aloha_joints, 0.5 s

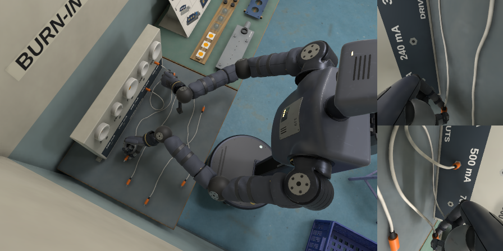R joints 37 16 -51 80 -22 -95 17, 598 -243 54, -5 -82 -57, 100 0 -9, 1, tips 15 35 125, 16 57 126, 7 45 64, -10 42 57, -22 41 52. L joints 36 7 -38 68 -25 -65 -6, 687 200 38, 28 77 -57, -90 42 14, 0, tips 15 -37 125, 16 -59 126, 6 -44 65, -10 -42 57, -22 -41 52. Torso joints 733. Base. Camera 429 367 1105, 2 -34 -94, -97 -24 6
[0.623, 0.128, -0.665, 1.184, -0.437, -1.131, -0.107, 0.00, 0.015, -0.037, 0.125, 0.016, -0.059, 0.126, 0.006, -0.044, 0.065, -0.010, -0.042, 0.057, -0.022, -0.041, 0.052, 0.643, 0.273, -0.898, 1.393, -0.391, -1.656, 0.291, 0.01, 0.015, 0.035, 0.125, 0.016, 0.057, 0.126, 0.007, 0.045, 0.064, -0.010, 0.042, 0.057, -0.022, 0.041, 0.052, 0.733, 0.000, 0.000, 0.000]

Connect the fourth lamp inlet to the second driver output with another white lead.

[0.648, 0.166, -0.744, 1.304, -0.230, -1.196, -0.480, 0.00, 0.016, -0.044, 0.122, 0.017, -0.052, 0.124, 0.006, -0.044, 0.065, -0.010, -0.042, 0.058, -0.021, -0.041, 0.053, 0.690, 0.317, -0.937, 1.563, -0.242, -1.663, -0.031, 0.00, 0.016, 0.044, 0.123, 0.018, 0.047, 0.124, 0.007, 0.045, 0.066, -0.010, 0.042, 0.057, -0.022, 0.041, 0.052, 0.733, 0.000, 0.000, 0.000]
